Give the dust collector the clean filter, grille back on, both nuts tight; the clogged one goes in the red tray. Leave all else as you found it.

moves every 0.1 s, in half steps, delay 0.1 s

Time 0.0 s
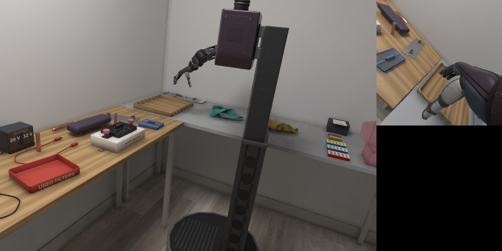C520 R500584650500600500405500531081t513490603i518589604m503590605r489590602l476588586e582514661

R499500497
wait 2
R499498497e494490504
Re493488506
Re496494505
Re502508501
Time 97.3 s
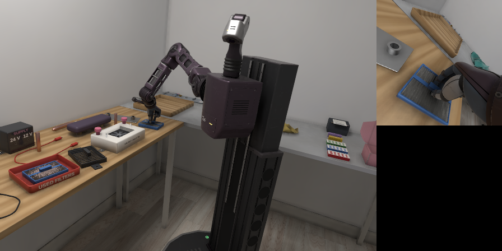C520 R461633609500600500536500593007t512529605i520548606m506549605r492534554l482533549e492536598

R501460498l501500498
R502434496i498489496r500500498l501501498
R502418496t503519493i498490496r500500498
R500412496500498500500r500500498l500500498
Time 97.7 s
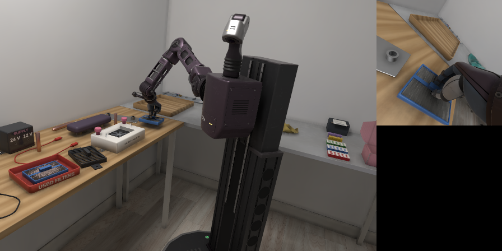C520 R461621609500600500536500593007t512529605i520548606m505549605r492534551l482534547e495526595

R499410497500496500500
R497420486500474500500r500500498l500500498
R492440467500442500500
R488464450500416500500
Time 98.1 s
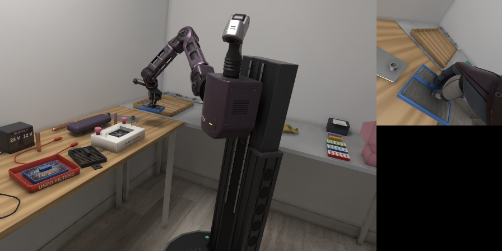C520 R460605606500600500517500599007t512529605i520548606m505549605r492534549l482534545e503513589

R487484443500402500500r500501498l500501499
R485496442500396500500
R485500442500398500500
R488498450500412500500
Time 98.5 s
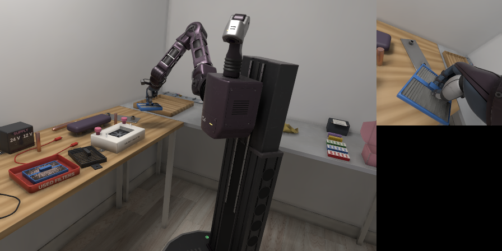C520 R457603594500600500448500585007t512529605i520548606m505549605r492535548l482535544e513509589

R492498462500434500500e538510513
R495500476500460500500e530516516
Re514512512
hold
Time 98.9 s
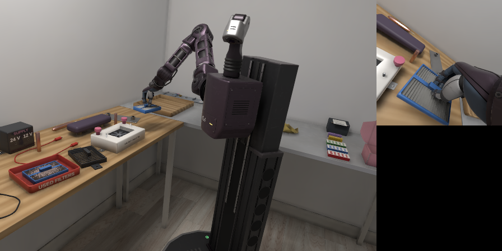C520 R456604589500600500423500564007t512529605i520548606m505549605r492535548l482535544e519511591

R499498497
R499498497500500500500
hold
hold
B501500501
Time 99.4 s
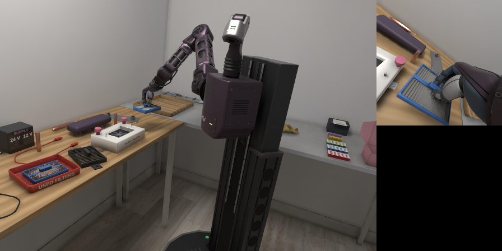C520 R456603589500600500423500564007t512529605i520548606m505549605r492535548l482535544e519511591

B504503511
B511509527
B518516545
B523520556
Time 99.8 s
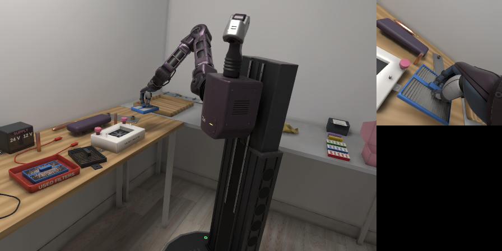C520 R448603578500600500418500558007t512529605i520548606m505549605r492535548l482535544e509511583

B524521560
B522519554
B517515543
B510509526
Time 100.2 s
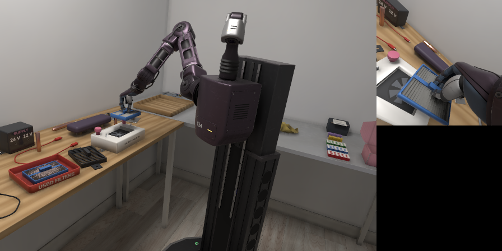C520 R431603547500600500410500544007t512529605i520548606m505549605r492535548l482535544e492511564

hold
hold
hold
hold
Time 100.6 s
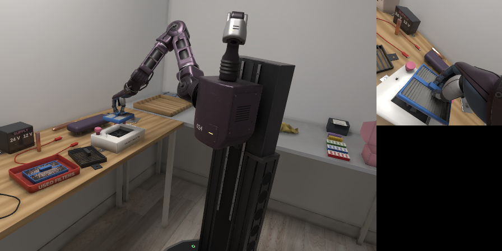C520 R430604545500600500410500543007t512529605i520548606m505549605r492535548l482535544e490511562

hold
hold
hold
hold
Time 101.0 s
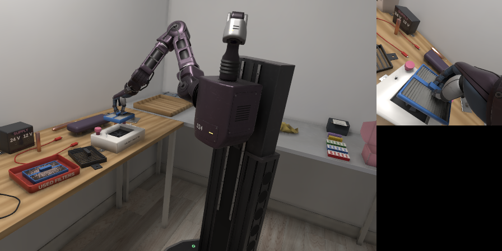C520 R430603545500600500410500543007t512529605i520548606m505549605r492535548l482535544e490511562

R502520496500502500500
R500542494500504500500
R500552496501506503500
R499544497501506503500
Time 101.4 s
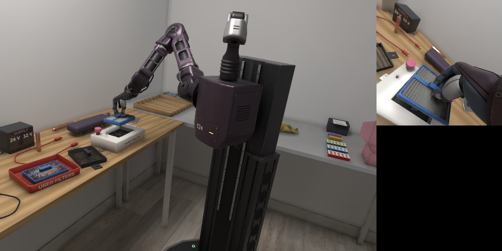C520 R430609544500600500410500544007t512529605i520548606m505549605r492535548l482535544e486518566

R502526496
Rt504520493i498489496r500501499l500501499
R502500496
hold
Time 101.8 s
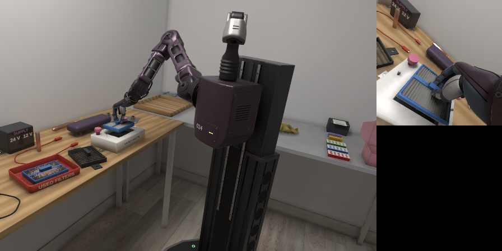C520 R430614544499600500411499546007t512529605i520548606m505549605r492535547l482535543e484521567

hold
hold
hold
R500514500500498500500
R502530501
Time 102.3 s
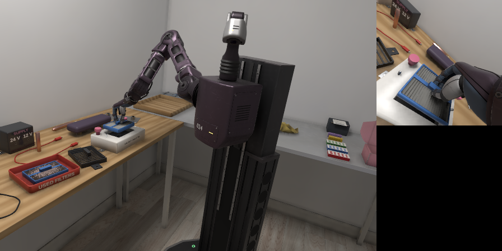C520 R430615544499600500411499546007t513529605i520548606m505549605r492535547l482536543e483522568

R502530501500498500500
R500520500
R501514498
R502512496
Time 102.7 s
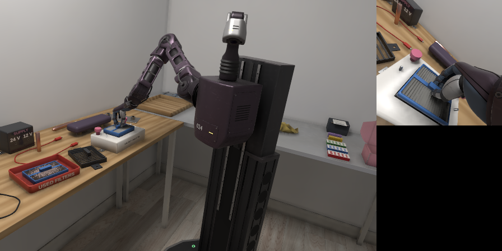C520 R430620545499600500411499545007t513529605i520548606m505549605r492535547l482536543e481526569

R501508498
hold
hold
hold
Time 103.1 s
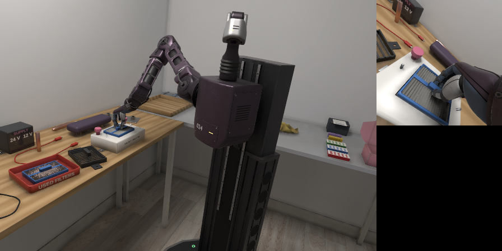C520 R430621545499600500411499545007t513529605i520548606m505549605r492535547l482536543e480527569

hold
R501510498
R501518498t502515495i498491497m500494498
R501514498t501505499i499497499m500498499
Rt500499500i500501500m500501500
Rt500497500i500503500m500503500
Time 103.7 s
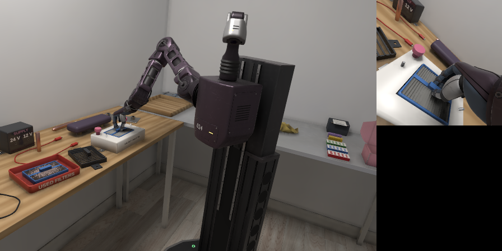C520 R430623545499600500411499545009t512528605i520549606m505550605r492535547l482536543e479529570

Rt500495500i500505500m500505500
Rt500490499i500511499m500511500r500500503l501498502
Rt500489499i500508499m500507500r500499503l501497503
Rm500503500r500499506l500499503
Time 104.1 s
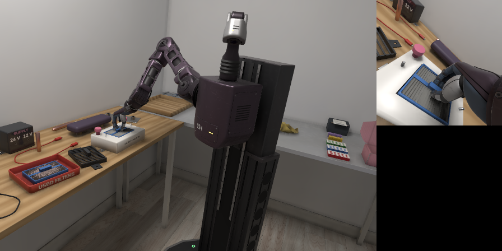C520 R430624545499600500411499545022t512523604i520557606m505558605r492535548l482534544e479529570

Rt500494500i500501500r500500504l500499502
R499494497t500499500r500500502l500500502
R499472497t500503500r500500502
R500446496500498500500t500503500m500501500r500499503l500500504
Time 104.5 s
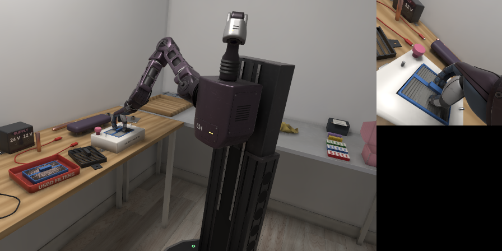C520 R430623545499600500411499545030t512516604i520559605m505559605r492535553l482533547e480528569

R497426486500492500500
R490424472500482500500l500500501
R475448445500460500500l500500501
R460474417500440500500
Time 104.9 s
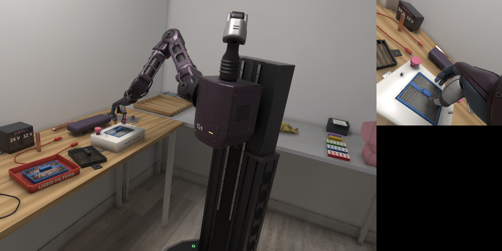C520 R428608539499600500405499532028t512519604i520559605m505560605r492534555l482533550e485517565

R452492401500428500500
R450498395500424500500
R452500394500424500500e434500460
R451502396500424500500
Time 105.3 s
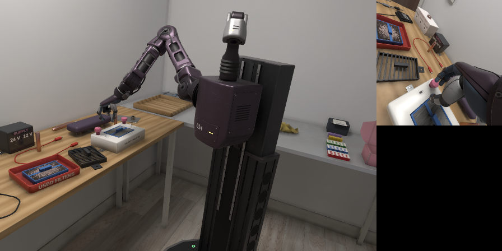C520 R418607518500600500402500480028t512519604i520559605m505560605r492534556l482533551e474517559

R451504396500424500500
R456512402500428500500
R468540429500448500500
R481566458497468501500
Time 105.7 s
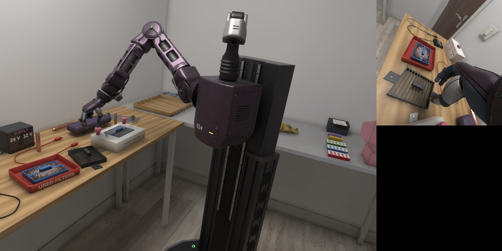C520 R410609501500600501421501439028t512519604i520559605m505560605r492534556l482533551e459517545

R492572484497486501500
R499562497
R502536501
hold
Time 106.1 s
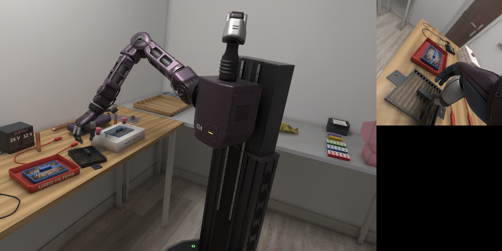C520 R408622497500600500427500432028t512519604i520559605m505560605r492534556l482533551e453530549

hold
hold
hold
hold
R505522498
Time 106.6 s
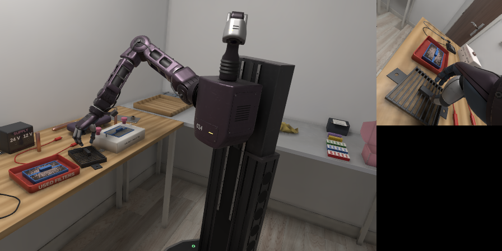C520 R408623497500600500427500432028t512519604i520559605m505560605r492534556l482533551e453530549

R508544497
R507548499e494562526
R504540500t500504500i500495500m500495500
R503524499
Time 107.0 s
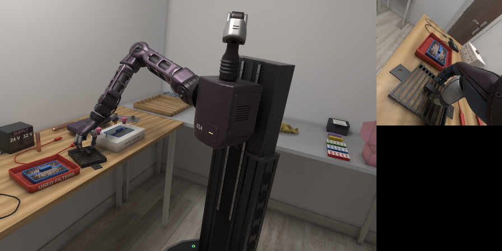C520 R409631497500600500427500432028t512519604i520559605m505559605r492534556l482533551e452541553

Rt500504500i500495500m500495500
R501502498t500503500i500495500m500495500
Rt500503500i500495500m500495500
Rt500503500i500495500m500495500
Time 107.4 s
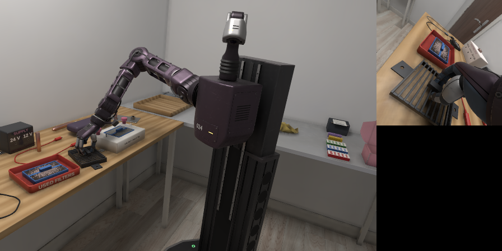C520 R409633497500600500427500432015t513524604i520552605m505552605r492534556l482533551e452542554

Rt500503500i500494500m500495500
Rt500501501i500494500m500495500
Rt500501500i500497500m500498500
Rt501508498i499497498m500497498r500500499l501500499
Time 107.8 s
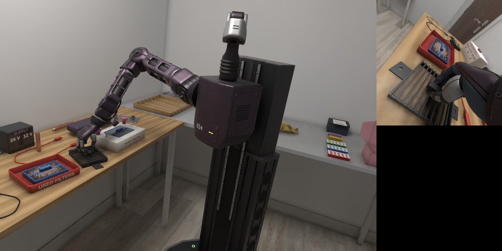C520 R409633497500600500427500432011t512523605i521547606m505548606r492534556l482533551e452542554

R503486499t502516495i498495498m500495497r500500497l501500498
R501462498t502520493i498493497m500493496
R502436496i498492497l500500498
R503418497i498489496m499491496r500500498l500500498
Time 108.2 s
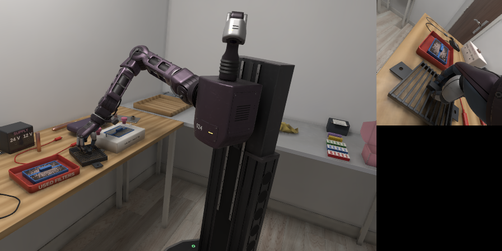C520 R409628497500600500427500432009t513526604i520548606m506548605r492534553l483533549e453535552

R503410499r500500498
R502410501r500500498l501500498
R507422516500512500500
R520438541500530500500t502518494i498490496r500500498l500500498
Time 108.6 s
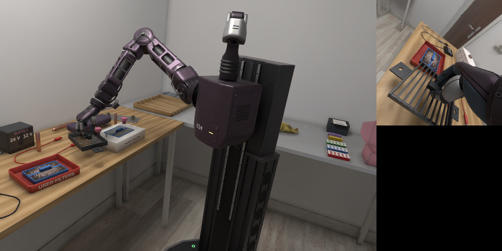C520 R409610498500600500426500433009t513526604i520547606m505548605r492533551l483533546e460515545

R532462569500550500500
R542482588500562500500
R547496597501570498500r499501498l500501498e573514571
R548500599501572498500e570510552
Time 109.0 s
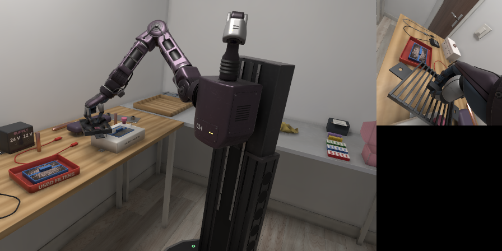C520 R416603513499600499407499464009t513526604i520547606m505547605r492533549l482533545e475514558

R547502597503572499500e565502537
R547502597503572499500e559498526
R543506591503568499500e546498519
R538514582503562499500r500501499l500501500e531504515
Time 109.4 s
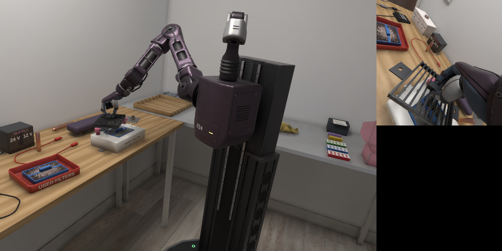C520 R427603536500600499402500520009t513526604i520547606m505547605r491534548l482534543e488515564

R527528561503546499500e510518517
R514540534503526499500e491530518
R506538511e481530514
R502520501
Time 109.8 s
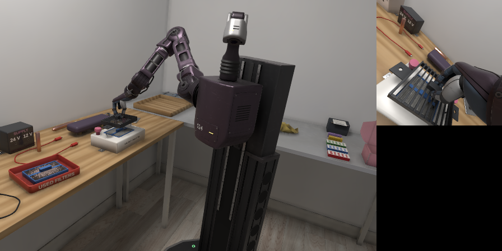C520 R430610544500600500409500541009t513526604i520547606m505547605r492535547l482535543e488519568

hold
hold
hold
hold
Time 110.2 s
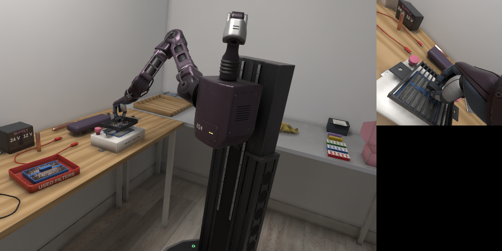C520 R431611544500600500409500541009t513526604i520547606m505547605r492535547l482535543e488520568

R497512501500502504500
R495522502501502509500
R497524501501502507500
R499516497
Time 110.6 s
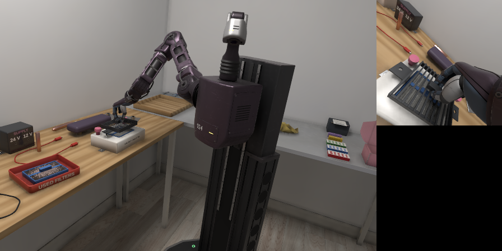C520 R430615545496600500409496542009t513526604i520547606m505547605r492535547l482535543e486524570

R502512496
R501512498
R501508498
hold
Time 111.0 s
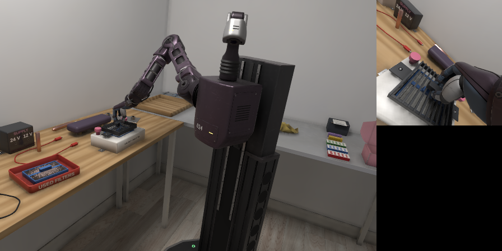C520 R430617545496600501409496542009t513526604i520547606m505547605r492535547l482535543e485526571

hold
hold
hold
R501510498
R501518498t501514496i498493497m500493497r500501500
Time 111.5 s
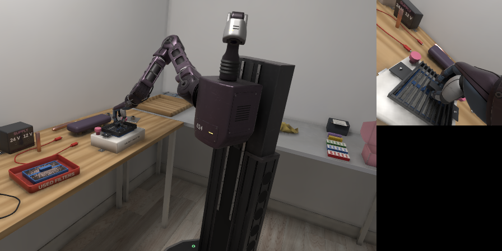C520 R430617545496600501409496542009t513526604i520547606m505547606r492535547l482535543e485527571

R499514497t500505499i499497499m500498499
R499502497t500499500i500501500m500501500r500499500
Rt500497500i500503500m500503500r500499500
Rt500495500i500505500m500505500
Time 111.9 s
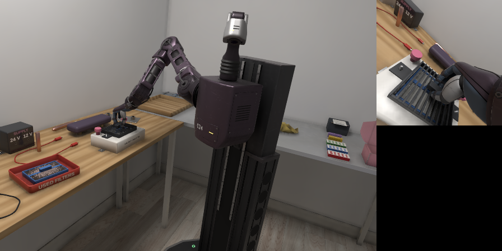C520 R430619545496600501409496542012t512524604i520548606m505549606r492535547l482535543e484528571

Rt501490500i500513500m500512500r500500503l500499501
Rt501490500i500510500m500510500r500499503l500498504
Rt501490500m500506500r500499506l500499503
Rt501492500
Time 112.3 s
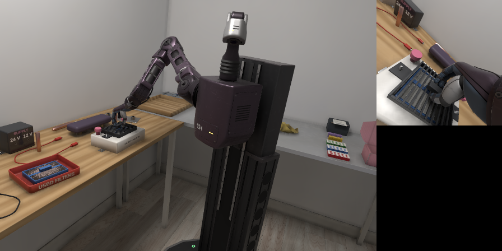C520 R430619545496600501409496542029t512518604i520559606m505559606r492534550l482533546e484528571

R503490499l500500501
R502466501500498500500r500500502l500500501
R502456522500496500500t500494501i500507500m500508500
R501466556501494498500t499498501l501500501
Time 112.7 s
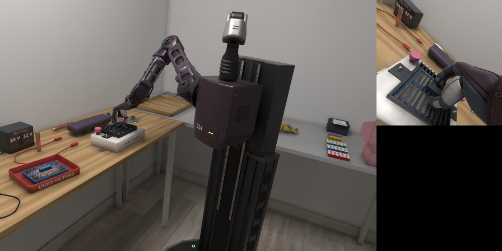C520 R430615546496600501409496541036t513512604i520560606m505560606r492533554l481533547e488523570

R498482585500492496500t499500500r500500501l501500501
R496492600500490496500t500502500l500500501e539482499
R498498590499492497500l500500501e526496504
R499504566499494497500l500500501e509500504
